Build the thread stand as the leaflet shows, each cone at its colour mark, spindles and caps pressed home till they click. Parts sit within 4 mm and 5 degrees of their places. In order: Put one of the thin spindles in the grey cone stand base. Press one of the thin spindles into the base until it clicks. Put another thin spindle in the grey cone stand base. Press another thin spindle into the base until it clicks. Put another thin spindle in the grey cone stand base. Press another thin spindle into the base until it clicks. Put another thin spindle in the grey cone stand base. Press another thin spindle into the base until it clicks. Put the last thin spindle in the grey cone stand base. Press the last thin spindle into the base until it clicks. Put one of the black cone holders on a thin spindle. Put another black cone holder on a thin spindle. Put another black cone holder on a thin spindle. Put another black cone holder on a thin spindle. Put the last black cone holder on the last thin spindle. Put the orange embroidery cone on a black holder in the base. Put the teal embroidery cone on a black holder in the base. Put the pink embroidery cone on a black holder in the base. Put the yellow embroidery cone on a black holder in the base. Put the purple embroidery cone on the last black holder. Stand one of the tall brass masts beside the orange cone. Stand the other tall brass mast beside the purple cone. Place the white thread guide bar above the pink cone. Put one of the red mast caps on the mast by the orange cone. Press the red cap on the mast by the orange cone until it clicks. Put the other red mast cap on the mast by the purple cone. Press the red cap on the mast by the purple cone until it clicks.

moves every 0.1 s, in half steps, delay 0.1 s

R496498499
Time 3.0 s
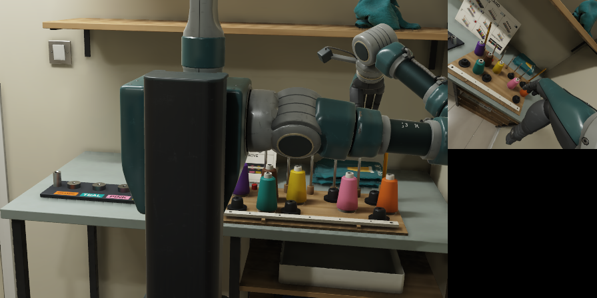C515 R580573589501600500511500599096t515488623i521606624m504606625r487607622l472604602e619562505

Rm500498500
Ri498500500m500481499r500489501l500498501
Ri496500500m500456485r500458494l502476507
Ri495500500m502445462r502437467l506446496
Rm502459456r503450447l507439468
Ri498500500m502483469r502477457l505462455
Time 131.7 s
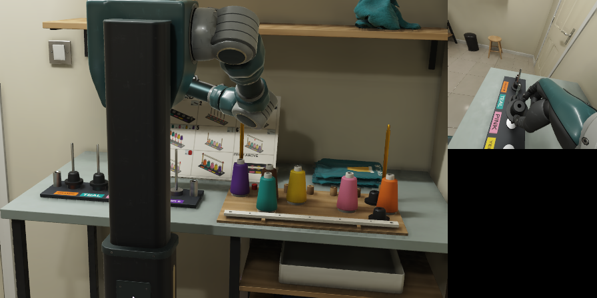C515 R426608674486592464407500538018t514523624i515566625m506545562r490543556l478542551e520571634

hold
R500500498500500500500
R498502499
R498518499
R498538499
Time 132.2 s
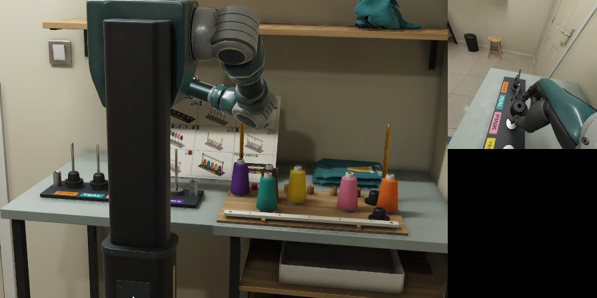C515 R426608674485592464407500538018t514523624i515566625m506545562r490543556l478542551e520572634

R500556498
R500568498
R498576500
R498576500e483518488
R498568499e485514489
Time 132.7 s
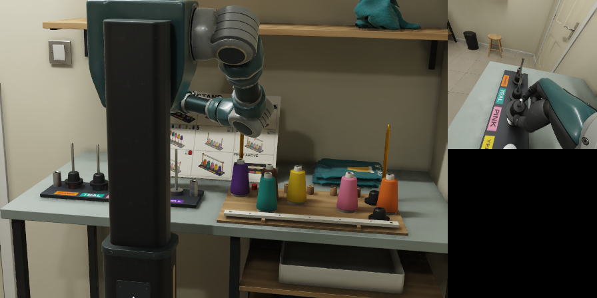C515 R426621674485592464407500537018t514523624i515566625m506545562r490543556l478542551e518577630

R500556498t501509498i502492498
R498540499t500506499i501495499m500500501
R498526499t500504499i500497499m500499502r500499501l501500501
R498514499m500499503r500499502l501499502
Rr500499502
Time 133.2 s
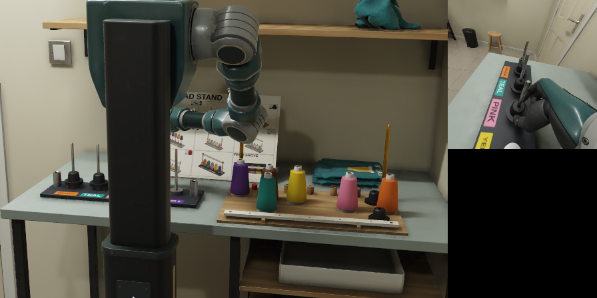C515 R426636674486592464407500537018t514522625i515566625m506545563r490543556l478542551e514580628

Rm500500502r500499502l500499502
hold
Rt500504500
Rt500501500i500499500l500500499
R500502498t500499500i500501500m500500499r500501499
R500500498t500499500i500502500
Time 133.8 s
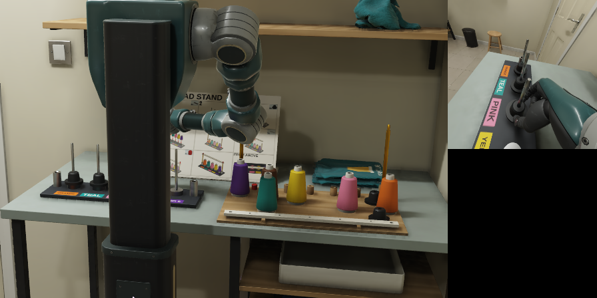C515 R426637674486592464407500537018t515522625i515566625m506544566r490541559l478540554e514580628

R500498498t500498500i500502500
R498490500t500497500i500503500
R501480504500502500500t500494500i500507500m500500502r500499501l501500502
R507462511500510500500t500490500i500512501m500499505r500498504l500500502
R517446521500520500500t501489500i500514501m500500506r500499505l501499505
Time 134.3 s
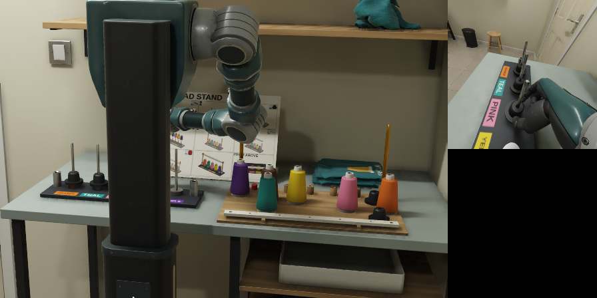C515 R427635674485592464407500538024t514518625i515571625m506544565r490542558l478540553e514580628

R533444535498528500500t501493500i500510500m500500506r500499504l500499504
R548450544498534500500m500500504r500500504l500499504
R556464546498538500500m500500503r500500502l500500502
R563474540499538502500r500500502
R567484531497538503500
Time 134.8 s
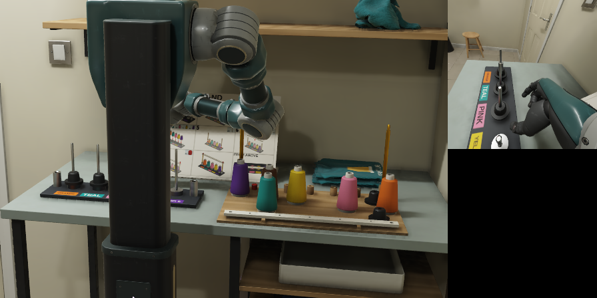C515 R436623684476592469421500561041t515508625i515585625m506543573r490541565l478539559e526577628

R569488520499538502500l500500501e560498475
R569490506498538500500
R571490495498538500500
R572490483498538500500
R572490474500538500500
